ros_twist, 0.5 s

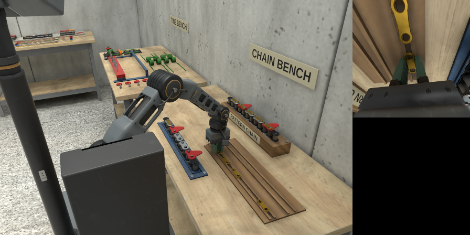R 214 -499 29, 0 0 -100, 2 100 0, 21. Base. Camera -707 47 770, 82 -31 -47, -38 -93 -4

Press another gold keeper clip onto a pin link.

twist: {linear: {x: 0.037, y: 0.023, z: 0.109}, angular: {x: 0.00, y: 0.00, z: 0.00}}
gripper: {position: 0.010}
cmd_vel: {linear: {x: 0.000, y: 0.000}, angular: {z: 0.000}}
